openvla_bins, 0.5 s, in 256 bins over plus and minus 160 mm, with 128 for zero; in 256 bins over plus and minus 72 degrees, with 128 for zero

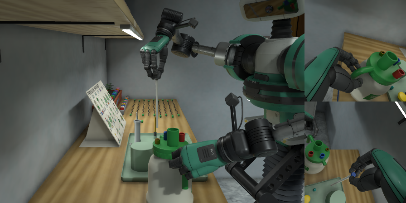R 15 -88 924, 1 98 21, -64 16 -75, 4, tips 15 37 124, 24 57 125, 6 56 125, -10 43 56, -22 42 51. L 87 154 719, -16 42 89, 97 -11 22, 22, tips 15 -28 125, 24 -65 125, 6 -65 125, -10 -40 66, -22 -39 59. Base. Camera 474, 1 -98 -20

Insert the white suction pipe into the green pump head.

147 111 43 129 132 128 0 128 128 128 128 128 128 128 128 128 128 128 128 128 128 128 128 128 128 128 128 128 57 128 128 128 128 128 128 128 128 128 128 128 128 128 128 128 128 128 128
